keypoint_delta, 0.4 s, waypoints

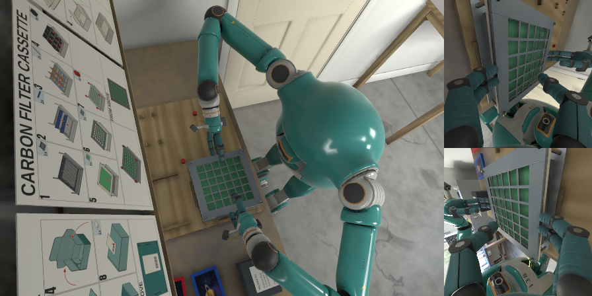R 89 898 377, 22 65 -73, -19 76 62, 67, tips 0 -42 146, 12 42 147, -12 42 147. L 146 900 192, -23 66 71, -19 -75 63, 66, tips 0 43 145, 12 -40 146, -12 -40 146. Base. Camera 1004, 10 91 41, 99 -11 0

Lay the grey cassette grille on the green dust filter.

R500503498498510509504486487t500500500i500493499m500492500 L499504503502499499499494507t500500500i500504501m500504501 B500500500
